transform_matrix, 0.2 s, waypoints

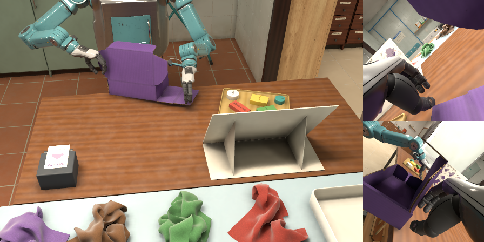R 477 -154 956, 11 32 -94, 43 84 33, 30, tips 16 24 125, 21 69 125, 4 70 125. L 660 215 897, 40 -3 -91, -91 7 -40, 20, tips 15 -30 124, 21 -64 126, 4 -64 125. Base. Camera 1976 26 1866, -77 10 -63, 13 99 0
right matrix: -0.896 0.432 0.105 0.477 0.442 0.839 0.316 -0.154 0.048 0.330 -0.943 0.956; gripper: 0.030; thumb: 0.016 0.024 0.125; index: 0.021 0.069 0.125; middle: 0.004 0.070 0.125
left matrix: -0.078 -0.912 0.404 0.660 -0.997 0.074 -0.026 0.215 -0.007 -0.404 -0.915 0.897; gripper: 0.020; thumb: 0.015 -0.030 0.124; index: 0.021 -0.064 0.126; middle: 0.004 -0.064 0.125
base: 0.000 0.000 0.000

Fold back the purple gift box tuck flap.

right matrix: -0.924 0.374 0.075 0.484 0.381 0.904 0.191 -0.113 0.003 0.205 -0.979 0.954; thumb: 0.015 0.024 0.124; middle: 0.004 0.069 0.125
left matrix: -0.078 -0.910 0.407 0.661 -0.997 0.075 -0.023 0.215 -0.009 -0.407 -0.913 0.897; thumb: 0.015 -0.029 0.125; index: 0.021 -0.065 0.126
